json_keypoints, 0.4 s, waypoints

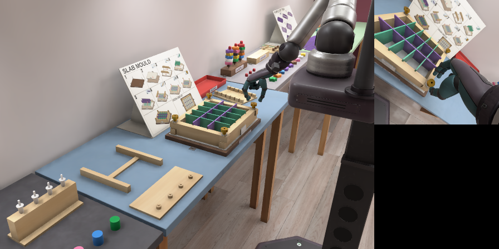R 355 -144 971, 0 0 -100, 99 13 0, 34, tips 15 23 125, 24 71 125, 7 71 125, -10 40 66, -21 39 60. Base. Camera -125 1206 1524, 46 -77 -44, -86 -52 1
{"arm": {"points": [354.9, -144.1, 1090.7, 328.3, -147.4, 970.6, 381.7, -140.5, 970.7], "thumb": [14.9, 22.5, 124.6], "index": [23.9, 71.3, 125.3], "middle": [6.6, 71.3, 125.0], "ring": [-10.1, 40.0, 66.3], "little": [-21.1, 38.9, 59.6]}, "base": [0.0, 0.0, 0.000]}

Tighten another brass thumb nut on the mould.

{"arm": {"points": [354.9, -145.9, 1066.7, 328.2, -149.3, 946.6, 381.7, -142.0, 946.7], "thumb": [15.1, 22.7, 124.6], "index": [24.1, 70.5, 125.4], "middle": [5.8, 71.5, 125.4], "ring": [-10.1, 40.0, 65.7], "little": [-20.8, 38.8, 59.6]}, "base": [0.0, 0.1, 0.000]}
